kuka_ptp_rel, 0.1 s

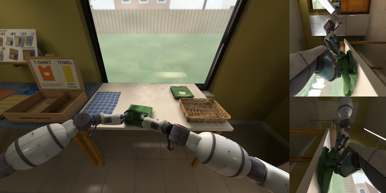R joints 63 48 -59 123 8 -23 -11, 687 -10 84, 87 18 -46, -4 95 32, 0, tips 20 47 154, 32 62 155, 5 63 155. L joints 59 58 -47 111 126 -24 -125, 712 137 80, 78 -43 -47, 31 90 -31, 0, tips 19 -46 154, 26 -64 155, 6 -60 153. Torso joints 414. Base. Head 0 35. Camera 232 0 583, 82 0 -57, 0 -100 0

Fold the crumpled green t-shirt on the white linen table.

R: PTP_REL {A1 -0.51, A2 -0.14, A3 0.12, A4 -0.25, A5 -0.44, A6 0.32, A7 -0.04}
L: PTP_REL {A1 0.04, A2 0.02, A3 -0.44, A4 -0.21, A5 0.80, A6 0.19, A7 -1.02}
